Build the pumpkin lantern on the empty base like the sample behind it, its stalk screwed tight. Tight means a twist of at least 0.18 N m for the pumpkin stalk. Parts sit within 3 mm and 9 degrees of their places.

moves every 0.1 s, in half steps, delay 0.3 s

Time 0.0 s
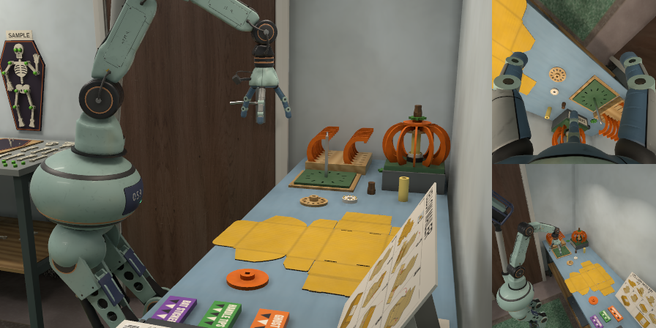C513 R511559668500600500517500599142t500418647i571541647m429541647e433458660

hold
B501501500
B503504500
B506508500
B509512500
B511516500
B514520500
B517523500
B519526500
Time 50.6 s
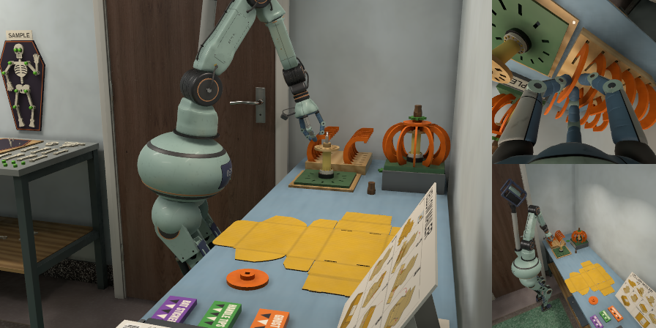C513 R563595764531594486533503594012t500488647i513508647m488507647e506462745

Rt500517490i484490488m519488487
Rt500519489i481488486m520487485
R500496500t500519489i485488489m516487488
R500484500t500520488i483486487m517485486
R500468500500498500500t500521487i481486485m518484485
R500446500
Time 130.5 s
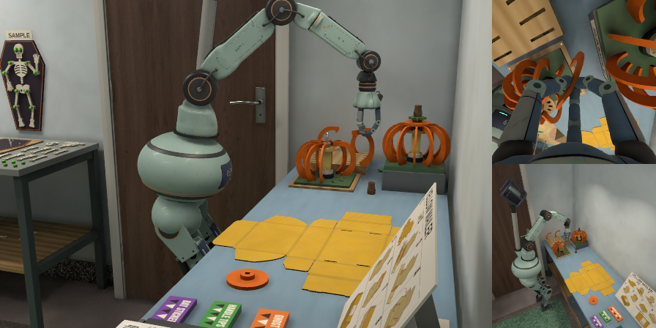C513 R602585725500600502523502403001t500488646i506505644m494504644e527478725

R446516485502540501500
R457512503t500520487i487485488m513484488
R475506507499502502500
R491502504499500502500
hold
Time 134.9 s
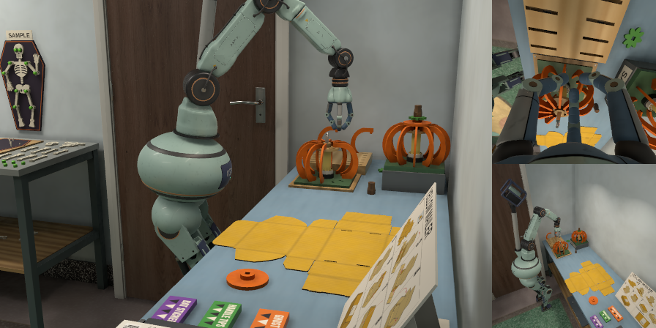C513 R584583754500600500581500442020t500482647i516509646m484509646e516468736

R498500589499414502500
R495500589499414502500
R495500589499416502500
R495500589499416502500
R497500590499416502500
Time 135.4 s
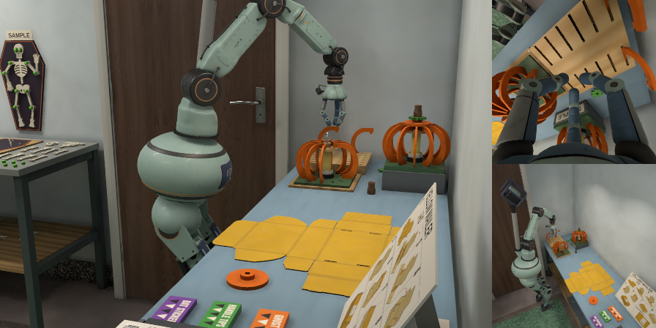C513 R583583778500600499598501519020t500482647i516509646m484509646e518472747

R496500588501420503500
R497502581501426503500
R498514556499448502500
R499528530500472500500
R500524512502488501500
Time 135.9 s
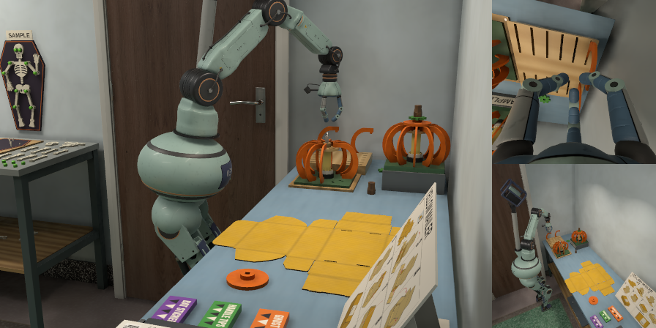C513 R581582803499600497556503583020t500482647i516509646m484509646e520478760

hold
R500500500
hold
hold
hold
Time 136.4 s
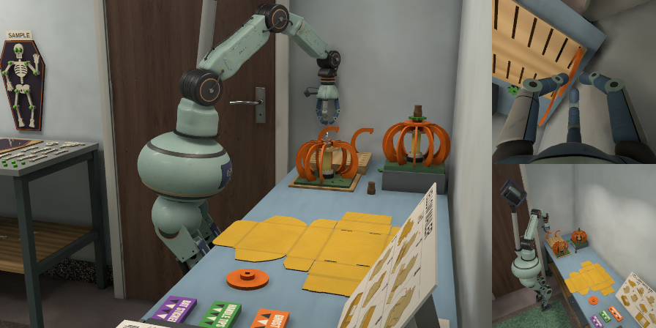C513 R581587811499600497531504595020t500482647i516509646m484509646e521483765

R500514500
R500530500499500497500
R500536500
R500532500
R501520498
hold
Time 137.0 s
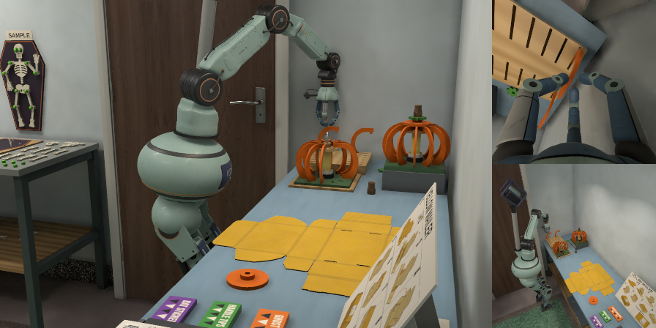C513 R581590811499600497532503595020t500482647i516509646m484509646e522484766

hold
hold
Rt500506500i496498501m503498501
R499500502500502500500
Rt500506500i496498500m504498500
Rt500504500i494497500m505497500
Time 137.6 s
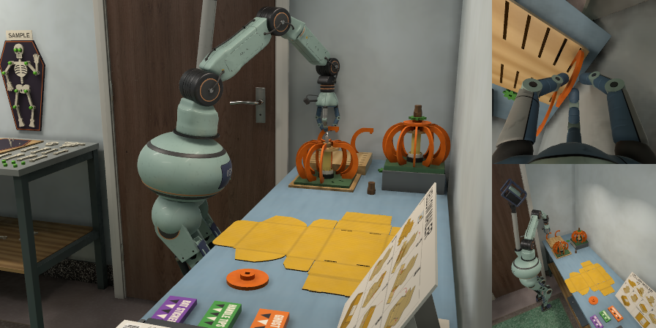C513 R581594811500600497532503595020t500482647i516509646m484509646e523486766

Rt500504498i494497497m505497497
Rt500512493i485491491m514491491
Rt500519488i479486484m521487484
R500498500t500520488m518486486
R500486500t500520488i483486486m517486487
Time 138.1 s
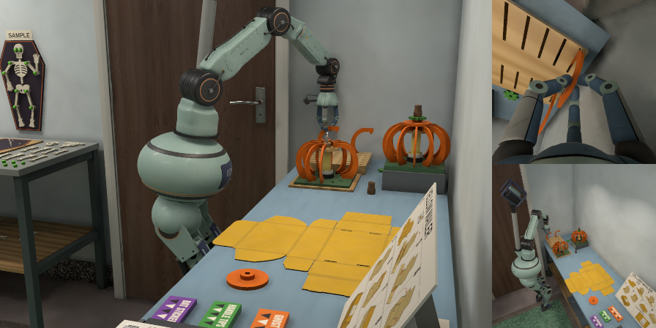C513 R581594811500600497532503595009t500488647i510507647m489507647e523486766

R500468500i484485486
R500444500t500520487m516485487
R500426493502502501500
R501426466500522500500i484484486m515485487
R506432434501546498500
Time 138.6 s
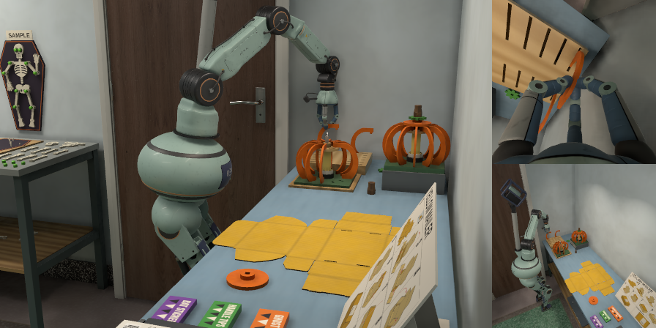C513 R581591811500600497532503595002t500490646i506506644m494506644e522485766

R506448413501562498500
R507462403501570498500
R509468399500574500500i485483486m514484487
R508470398500574500500
R507472400501572498500
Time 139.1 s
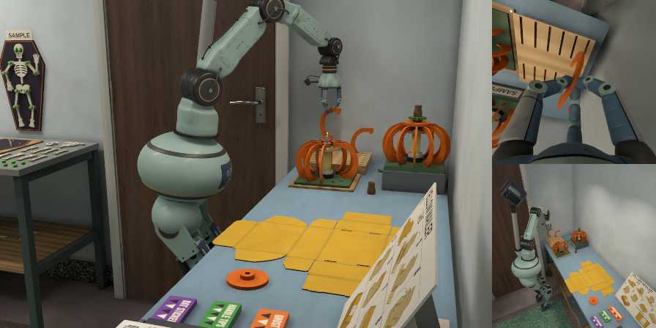C513 R582573799500600498559502581002t500489646i506505644m494505644e516473756

R508470401501572498500
R509472399500574500500i486483487m513485488
R509474399500574500500
R508476401500572500500
R511476400501574498500
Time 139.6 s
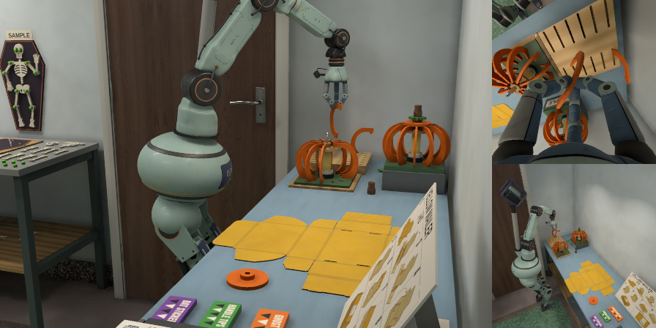C513 R584565772500600499597500525002t500489646i506505644m494505644e511465741

R511478400501574498500t500522486i488483487m512484489
R510480402500574500500
R510484402500574500500
R510488402502576501500
R507496407502580501500
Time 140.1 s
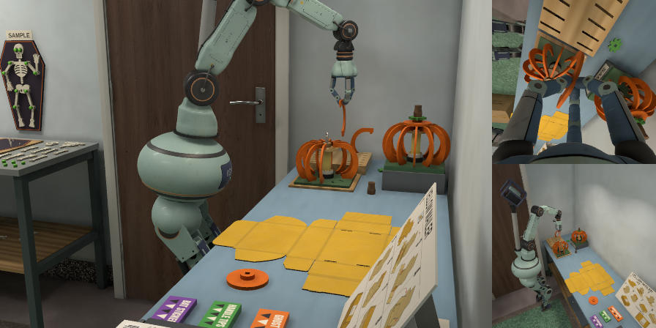C513 R587558744501600501590500457002t500489646i506505644m494505644e507461731

R506508413500582500500i489482488m511484490
R503524423500584500500
R499538433502584501500
R493556448502586501500
R488572461502584501500t500523485i490482489m509484490
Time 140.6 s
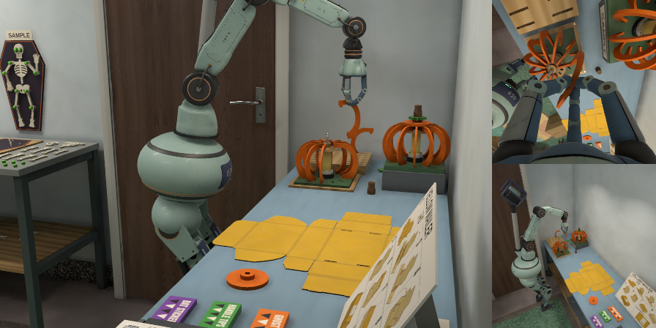C513 R589556719501600502537501407002t500489646i506505644m494505644e508462723

R485584473502582501500
R485590482502578501500
R478586494502570501500
R472576505502560501500
R471550518500536500500i491482489m508484491
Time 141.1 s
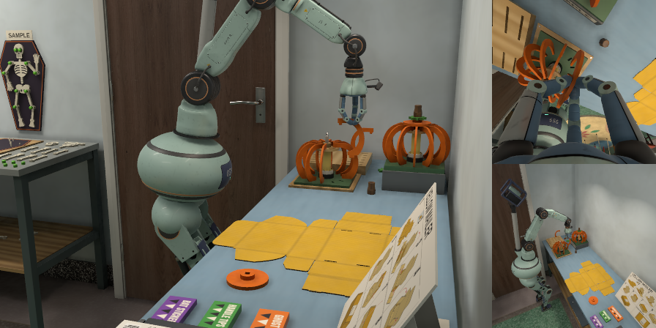C513 R587573706501600503460503408002t500488646i506504644m494504644e513466717

R473524526500514500500
R485508519
R493502508
hold
hold
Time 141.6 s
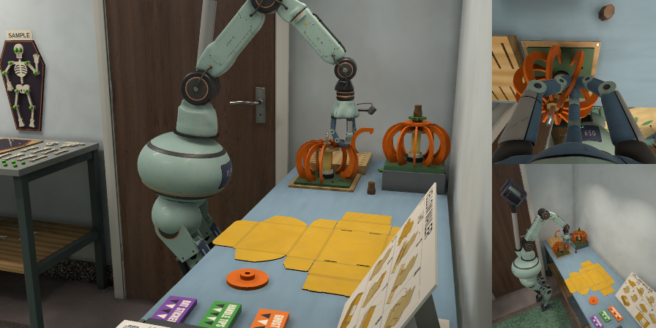C513 R580589708502600503425504434002t500488646i506504644m494504644e516468717

hold
Rt500524484i492482490m507484491
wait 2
R501502498499500502500
R503506499500502504500
R503510499
R502510501
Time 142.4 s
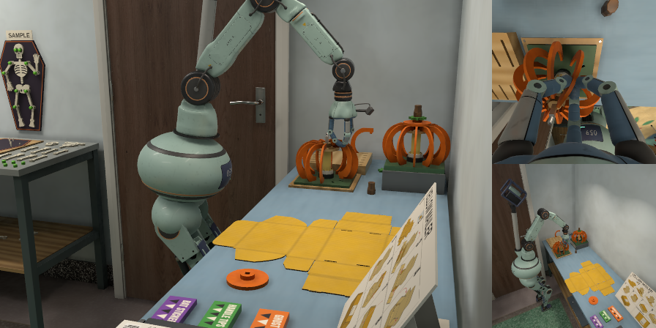C513 R580590709502600504425504434002t500488646i506504644m494504644e516468717

R500510500
R500510500
R500510500
R500510500
R500508500
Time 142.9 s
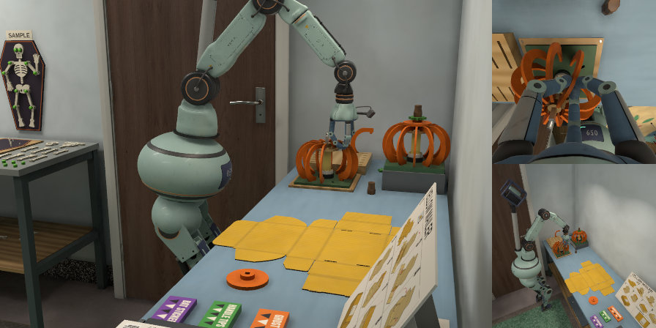C513 R580592709500600503425502434002t500488646i506504644m494504644e518469717

hold
hold
R500500500500502500500t500519488i491490493m508491494
Rt500507497i498495498m502496498
Rt500499500i501500500m499500500
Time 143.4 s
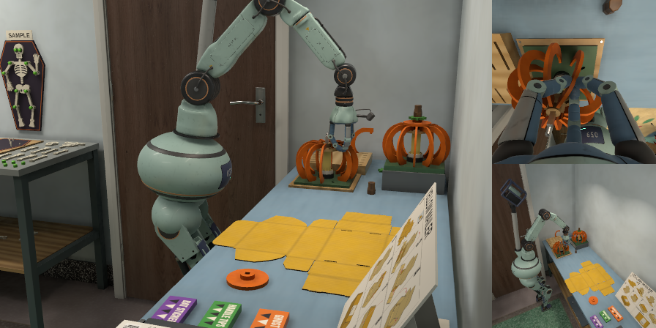C513 R580594709500600503425502434002t500488646i506504644m494504644e519470717

Rt500497500i503501500m497501500
R500492500t500495500i504502500m496502500
R501482498
R501468498
R501460503500494500500i504502501m496501501
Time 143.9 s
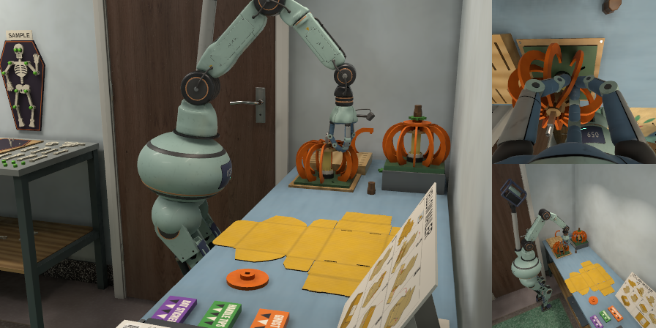C513 R580594709500600503424502435007t500485646i508506645m492506644e519470717

R511456529500474500500i505502501m496502501
R522460559500450500500i504502501m496502501
R530476580499434497500i503501501m497501501
R534492589500426496500m498501501
R535500592499422497500
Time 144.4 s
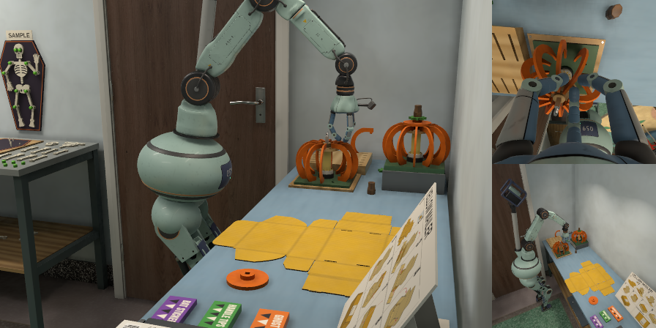C513 R581584713500600503433502425017t500482646i514508646m487508645e515467718

R535502592501420498500
R536500594501420498500
R534500593502422497500
R536500594500422496500
R535500592500422496500
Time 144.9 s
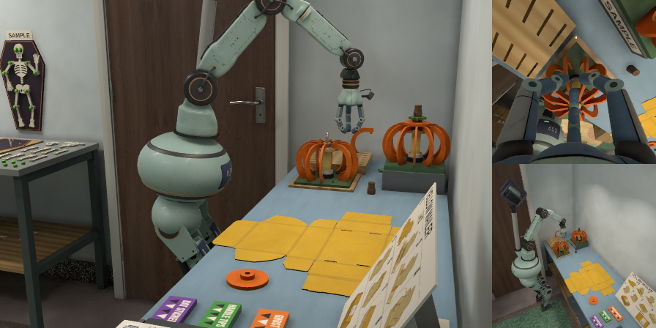C513 R591582737500600503499503400020t500482646i515509646m485509646e519469728

R535500592499420497500
R535500592501422498500
R536500594501422498500
R537500593500420496500
R537500593500420496500
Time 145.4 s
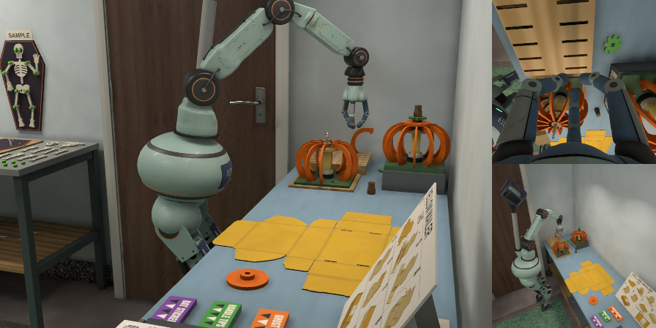C513 R600582762500600502567502426020t500482646i515509646m485509646e525477739

R533502591499422497500
R533502588499426497500
R530504577501434498500
R520518553501454498500
R510528527501476498500
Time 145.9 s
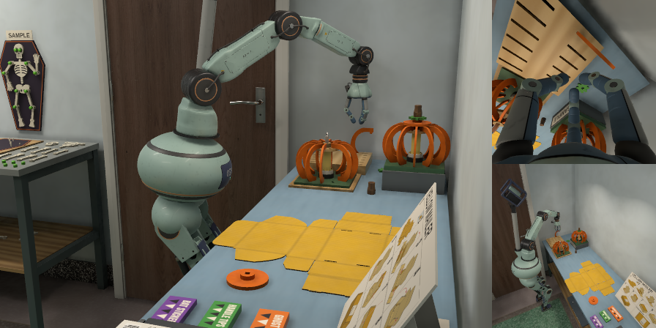C513 R609582788500600502600500491020t500482646i515509646m485509646e533490752

R503520511
hold
R500500500
hold
hold
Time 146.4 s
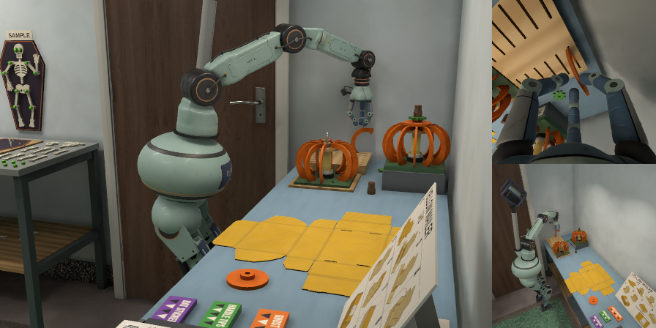C513 R613587798501600503598499520020t500482646i515509646m485509646e537501759

R501516498
R501532498
R500538500
R500536500
R500522500
hold
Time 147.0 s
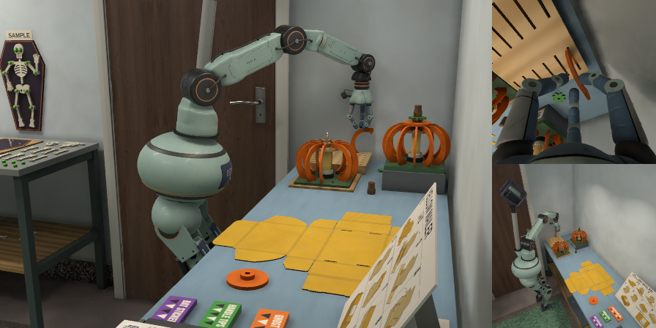C513 R613591797501600503598499520020t500482646i515509646m485509646e537503759

hold
Rt500505500i496498500m504498500
hold
Rt500505500i496498500m504498500
Rt500505500i496498500m504497500
Rt500505500i496497500m504497500
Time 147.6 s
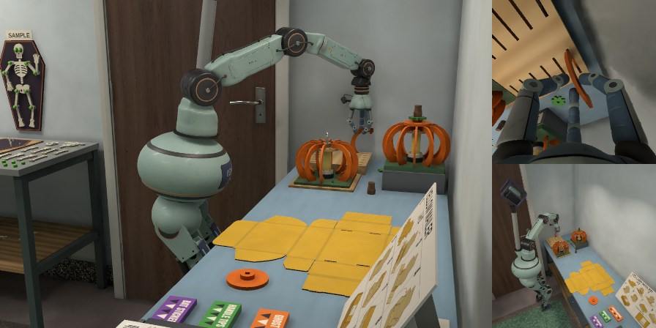C513 R613595797501600503598499520016t500484647i514508646m486508646e538505760

Rt500499500i500500499m504497500
Rt500499500m505498500
R500498500i500500499m505498499
R500486500t500501499i498499499m502500499
R500468500t500509495i488493494m510495493
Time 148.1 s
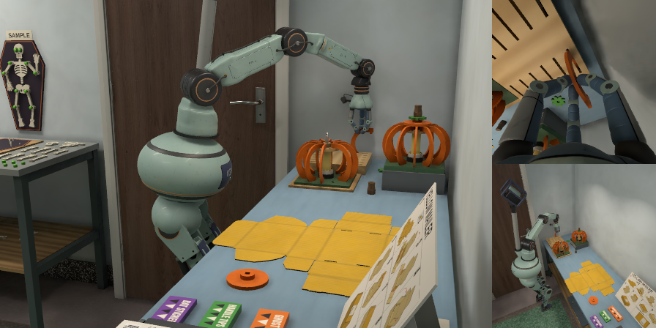C513 R613595797501600503598499520008t500488647i512507647m490505647e538504760

R500444500t500516491i479488487m519489486
R500430493500496500500t500520488i474485481m525487480
R496434459500478500500
R495448421500458500500m523489482
R495466396500446500500m523488482
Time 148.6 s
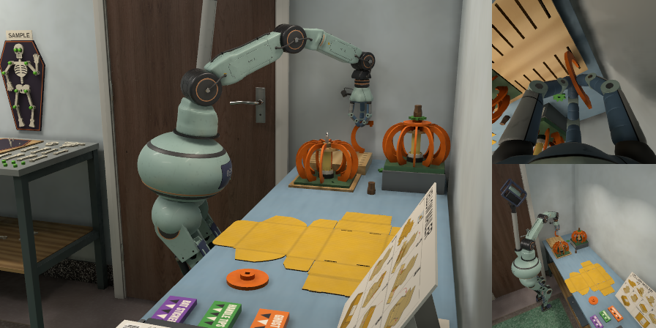C513 R613586797501600503598498520002t500492645i511506646m494502645e537502759

R494484386497440501500
R494492381497436501500
R492494380498436499500
R486494379498438499500
R482496379497440501500
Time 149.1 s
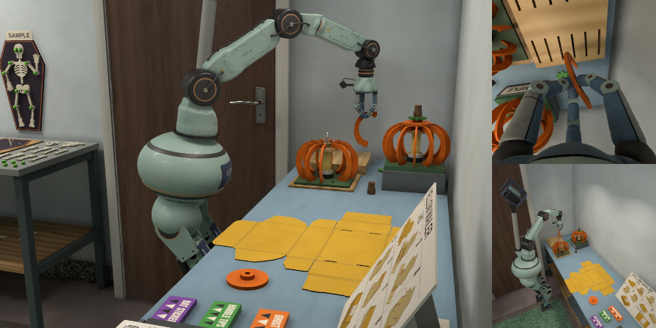C513 R612576773500600503580498560001t500493645i511506646m495502645e533488748

R479498380497440501500
R475498379497440501500
R469498376497442501500
R464500378499444502500
R461504379499446502500
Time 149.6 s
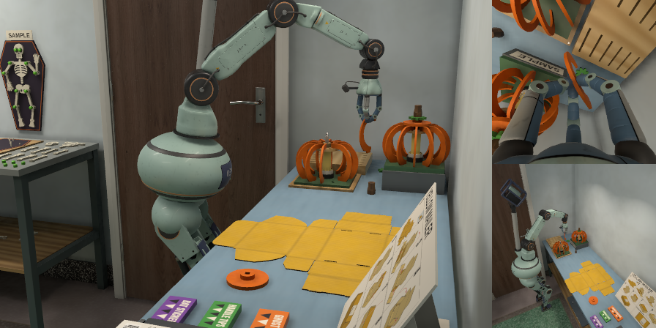C513 R608575740499600502534498594001t500493645i511506646m495502645e529479732

R458506381500446500500
R450510386500444500500
R442516395497440501500
R430530430497440501500
R418544469499442502500
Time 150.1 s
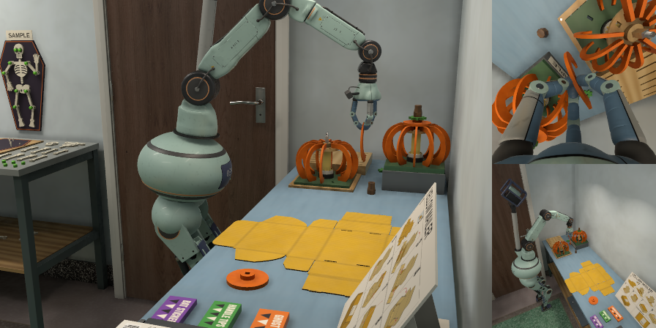C513 R597576707498600502483498599001t500493645i511506646m495502645e523473719

R418552515499452502500
R431550548499464502500
R457534556499480502500
R479518545
R493508524
